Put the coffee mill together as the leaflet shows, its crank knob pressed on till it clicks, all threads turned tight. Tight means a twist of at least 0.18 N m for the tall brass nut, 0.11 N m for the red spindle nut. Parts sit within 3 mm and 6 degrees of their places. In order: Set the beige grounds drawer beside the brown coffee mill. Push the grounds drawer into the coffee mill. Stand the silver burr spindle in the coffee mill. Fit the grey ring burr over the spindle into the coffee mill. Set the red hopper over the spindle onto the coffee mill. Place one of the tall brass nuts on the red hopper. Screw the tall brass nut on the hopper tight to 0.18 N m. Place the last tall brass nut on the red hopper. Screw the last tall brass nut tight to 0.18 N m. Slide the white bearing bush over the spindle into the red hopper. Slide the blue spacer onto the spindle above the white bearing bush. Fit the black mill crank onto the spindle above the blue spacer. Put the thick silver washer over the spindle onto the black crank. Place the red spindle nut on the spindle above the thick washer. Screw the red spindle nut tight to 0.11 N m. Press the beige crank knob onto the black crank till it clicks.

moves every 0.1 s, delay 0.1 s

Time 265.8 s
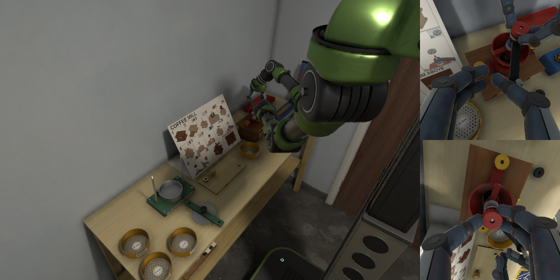C538 R564690571500600500593500463017t500484644i512517646m488518646e614641485 L562693547475567570594500534003t500510645i512490647m488490646e560631418

R500498498500515500500 Lt500502501
hold
Lt500503501
hold
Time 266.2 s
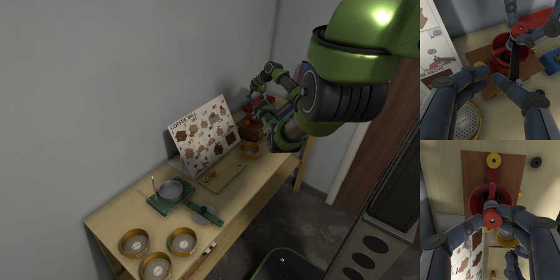C538 R564690571500600500585500448017t500484644i512517646m488518646e614642483 L562693547475567570594500534003t500510645i512490647m488490646e560631418

hold
R500498498500507501500t500525487m500475489
R500498498500512501500
R500498498501516500500
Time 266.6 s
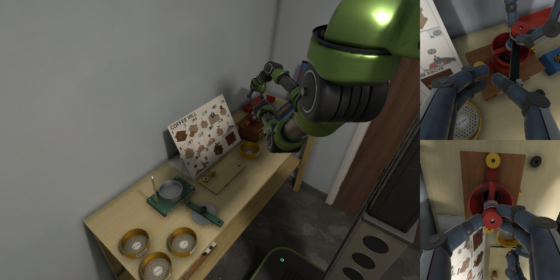C538 R565690571500600500584500445017t500484644i512517646m488518646e614642483 L562693547475567570594500534003t500511646i512490647m488490646e560631418

R499498498501516500500
R499498498501512500500
hold
hold
